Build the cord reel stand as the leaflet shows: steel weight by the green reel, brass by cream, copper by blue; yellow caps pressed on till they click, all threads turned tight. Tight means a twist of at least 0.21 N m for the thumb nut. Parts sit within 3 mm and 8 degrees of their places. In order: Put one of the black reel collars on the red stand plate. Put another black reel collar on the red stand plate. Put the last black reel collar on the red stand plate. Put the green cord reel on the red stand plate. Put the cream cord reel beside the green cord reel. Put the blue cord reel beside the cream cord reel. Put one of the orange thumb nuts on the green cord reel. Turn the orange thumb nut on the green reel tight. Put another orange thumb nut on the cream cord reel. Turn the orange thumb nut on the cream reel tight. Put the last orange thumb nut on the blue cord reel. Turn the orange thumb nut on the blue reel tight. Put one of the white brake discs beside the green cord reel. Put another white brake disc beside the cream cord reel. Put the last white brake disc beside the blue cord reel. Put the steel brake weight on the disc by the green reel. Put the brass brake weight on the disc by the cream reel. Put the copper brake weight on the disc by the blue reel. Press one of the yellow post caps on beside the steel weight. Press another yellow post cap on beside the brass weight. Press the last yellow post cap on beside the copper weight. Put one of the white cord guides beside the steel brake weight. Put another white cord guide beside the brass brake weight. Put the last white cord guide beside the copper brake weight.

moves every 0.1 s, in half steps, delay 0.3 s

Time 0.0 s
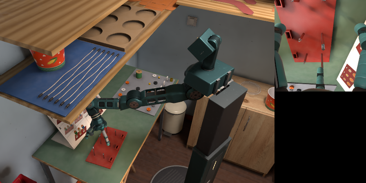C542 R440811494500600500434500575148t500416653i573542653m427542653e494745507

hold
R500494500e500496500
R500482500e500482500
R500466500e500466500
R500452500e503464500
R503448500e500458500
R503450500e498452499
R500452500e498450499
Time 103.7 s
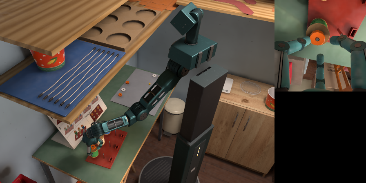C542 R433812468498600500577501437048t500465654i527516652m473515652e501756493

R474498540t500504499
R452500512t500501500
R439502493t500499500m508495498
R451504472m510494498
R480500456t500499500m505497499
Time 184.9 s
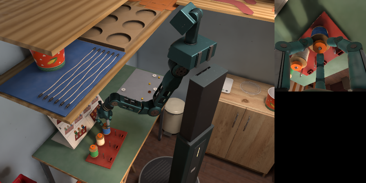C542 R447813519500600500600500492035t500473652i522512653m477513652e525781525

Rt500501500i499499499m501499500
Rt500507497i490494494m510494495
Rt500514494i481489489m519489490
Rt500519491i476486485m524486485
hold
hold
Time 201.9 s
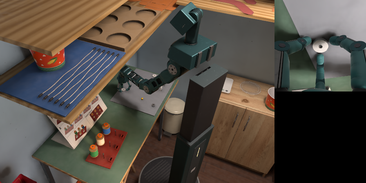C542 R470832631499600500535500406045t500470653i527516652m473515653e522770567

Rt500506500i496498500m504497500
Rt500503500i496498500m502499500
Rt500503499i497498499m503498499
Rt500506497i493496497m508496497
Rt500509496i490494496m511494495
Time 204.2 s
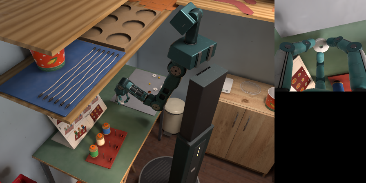C542 R469821580499600501538501407030t500479653i521512652m480512652e534783540

R488480390
R483480389497498500500
R482480388
R481480390498498499500
R477480392
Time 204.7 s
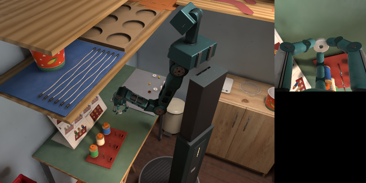C542 R467816550499600501539501408030t500479653i521512652m480512652e535784531

R472480391498498499500
R472482391
R471482393498498499500
R471482393
R470482395497498500500
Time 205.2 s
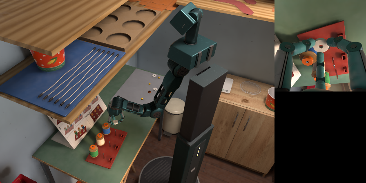C542 R461810521499600501540501409030t500479653i521512652m480512652e527782522

R468486393497496500500
R468490393
R470496395
R472504399
R476516414500498500500
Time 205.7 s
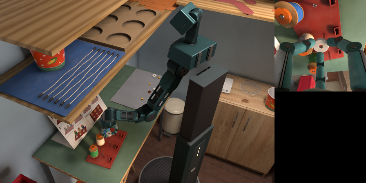C542 R453806492500600500542500409030t500479653i521512652m480512652e516774508

R482526436
R490528463
R496522485
R500512497
hold
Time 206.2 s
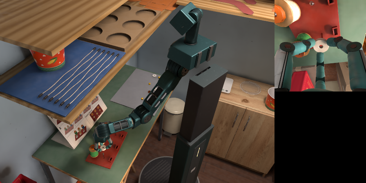C542 R447810470500600501543501410030t500479653i521512652m480512652e507761493

hold
hold
R500514497
R498530496
R500536497
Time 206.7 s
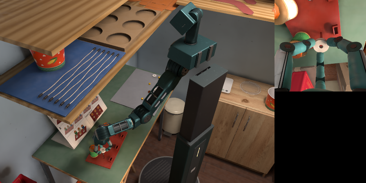C542 R447812469500600500543500410030t500479653i521512652m480512652e507760492

R500532500499500502500
R500526500
R500518500
hold
hold
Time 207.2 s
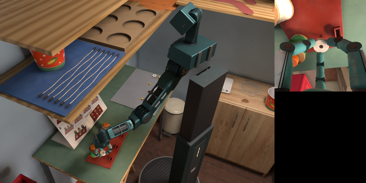C542 R446820468500600500543500410030t500479653i521512652m480512652e507760492

hold
R500516500
R500534500
R500542500
R500538500
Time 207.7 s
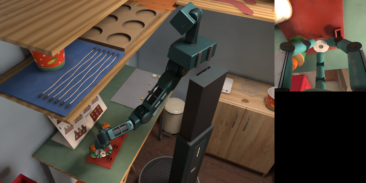C542 R446822468499600500543500410030t500479653i521512652m480512652e507760492

R500530500
R500520500
R500510500
hold
hold
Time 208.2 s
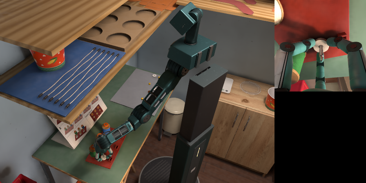C542 R446831468500600500543500410030t500479653i521512652m480512652e505759491

Rt500506498i493496497m507496497
R500500500t500502499i497499499m502498499
Rt500499500i501500500m499500500
Rt500499500i501501500m499501500
Rt500498500i502501500m498501500
Rt500498500i502501500m498501500
Rt500494500i504502500m496502500
Rt500493500i505503500
R502502501t500494500i506503501
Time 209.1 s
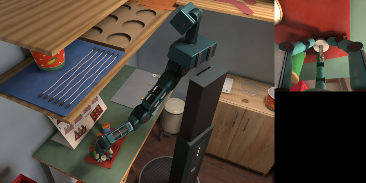C542 R446832468499600500543500410034t500477653i523513652m478513653e505758491

Rt500498500i506503501
Rt500501500i506503501
Ri506504501
Rt500502499i501500500m502499499
Rt500505498i495497499m507496498
R503486500i496498499m506497498
R503458500t500500499i500500501m501499500
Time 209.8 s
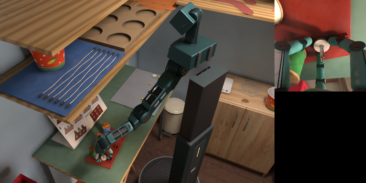C542 R446832468499600500543500410042t500471653i525514651m474515653e505758491

R503428507t500495501i504503501m495503501
R506408516t500494502i505503502m493504502
R515412538m495503501
R528438567
R537470589501502498500
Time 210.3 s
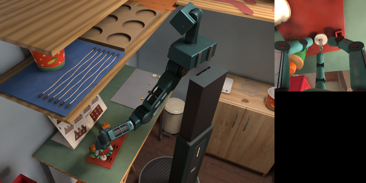C542 R447824469499600500543500410037t500473651i523513651m478513651e507761493

R541494601501504498500
R543508605501506498500
R543512605501506498500
R541512604501508498500
R541510604501512498500
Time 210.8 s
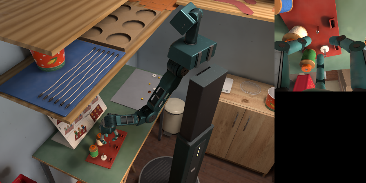C542 R454810486499600500542500409045t500469653i526515653m473516652e515772504

R541510604503514500500
R541510604502516501500
R542510602500518500500
R545510602501520498500
R545510602503522500500
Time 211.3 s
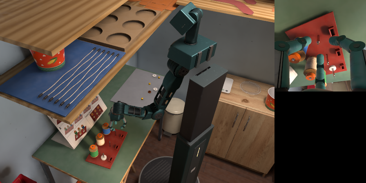C542 R467813517500600500532500405045t500469653i526515653m473516652e528782519

R545510602503522500500
R546508600501524498500
R549508599501526498500
R550510598502528501500
R553510597502530501500
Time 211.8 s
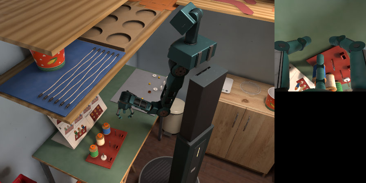C542 R479816544500600500514500401045t500469653i526515653m473516652e540785529

R556508597503530500500
R556508597503530500500
R557508595501530498500
R561510593501528498500
R559510592503526500500
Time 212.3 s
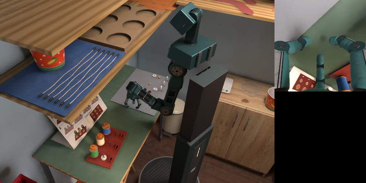C542 R491818568499600499490499401045t500469653i526515653m473516652e548786532

R562510592503526500500
R562508592501524498500
R564508593501522498500
R564510593503520500500
R564510593503518500500
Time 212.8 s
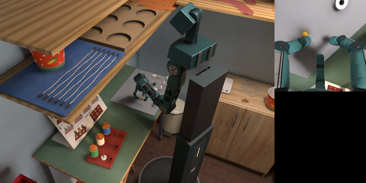C542 R510820595499600499463499407045t500469653i526515653m473516652e548786536

R563510590501516498500
R562510592501512498500
R555510584503510500500
R546514570503506500500
R531516549503504500500
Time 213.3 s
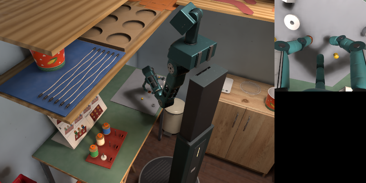C542 R527823619499600499447499415045t500469653i526515653m473516652e547785547

R517516527
R506512512
R502506504501500498500
hold
hold
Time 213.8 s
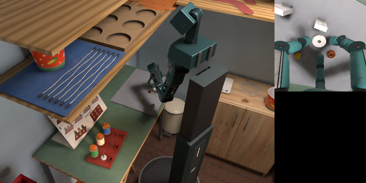C542 R537827633499600500444499417045t500469653i526515653m473516652e547782557

R497512500
R497524500
R497526500
R500520500
R500510500
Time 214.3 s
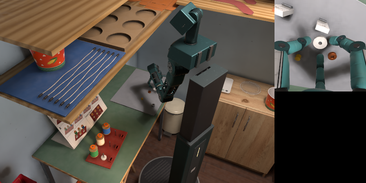C542 R536829633500600500444500417045t500469653i526515653m473516652e547782557

hold
R500504500
Ri501501500
Rt500503500i498499500m502499500
Rt500506500i496498500m504498500
hold
Rt500506500i496498500m504498500
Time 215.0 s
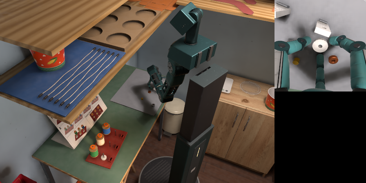C542 R536832633500600500444500417045t500469653i526515652m473516652e547782557

Rt500506500i496498500m504498500
Rt500506500i496498500m504498500
Rt500506499i496498500m504498500
Rt500503499i498499499m502499499
Rt500506497i494496497m506497497
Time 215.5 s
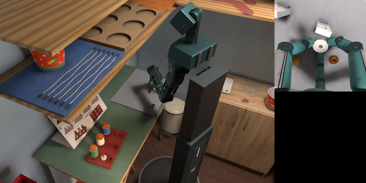C542 R536832634500600501444501417033t500477653i522513652m478513652e547782556

Rt500509496i490494495m510494495
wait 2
R496484492
R491464481
R476452458500496500500
R460452432500492500500
R452462413500488500500
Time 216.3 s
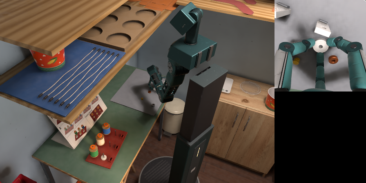C542 R536831633500600500444500417030t500478653i521512652m479512652e547782556

R446472404497486500500
R444482403497484500500
R443488405499482502500
R444492403497480500500
R444492403497478500500
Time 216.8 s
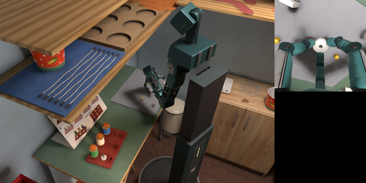C542 R526820615500600501450501413030t500478653i521512652m479512652e547785545

R444492403497474500500
R444492403499472502500
R444492403499470502500
R443494402497468500500
R443494402497466500500
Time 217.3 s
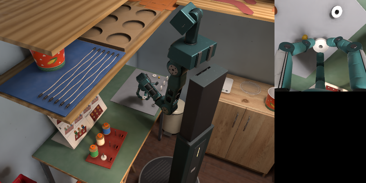C542 R511818589500600501468501405030t500478653i521512652m479512652e551787533

R444492403497466500500
R444492403497466500500
R443492402497466500500
R443494402499466502500
R443494402499468502500
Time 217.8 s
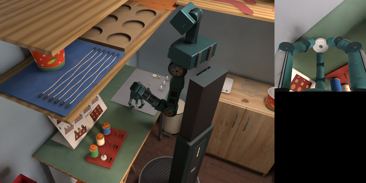C542 R496815564500600501497501400030t500478653i521512652m479512652e553787530

R443492402497470500500
R441492401497474500500
R441492401497476500500
R443492402498478499500
R444492403498482499500
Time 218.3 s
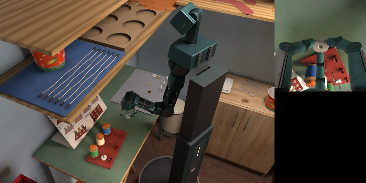C542 R481814538500600501526501404030t500478653i521512652m479512652e544786528

R444492403499484502500
R446494404499486502500
R448496408499488502500
R454500420497490500500
R464502434497494500500
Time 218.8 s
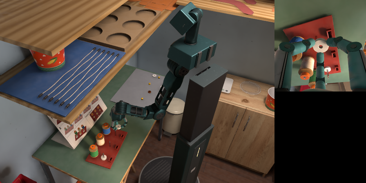C542 R466812512500600501544501410030t500478653i521512652m479512652e529782518

R474506457499496502500
R486508475
hold
hold
hold
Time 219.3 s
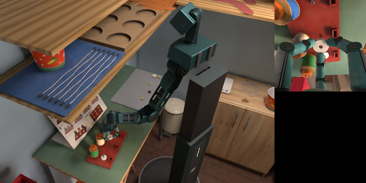C542 R455812492500600501551501414030t500478653i521512652m479512652e518775508

R500500500
R498502499
R498516499
R498528499
R500534500
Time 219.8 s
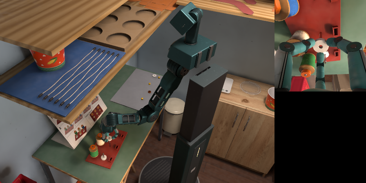C542 R454813491500600500551500414030t500478653i521512652m479512652e518775507

R500532500
R500526500
R500518500
hold
hold
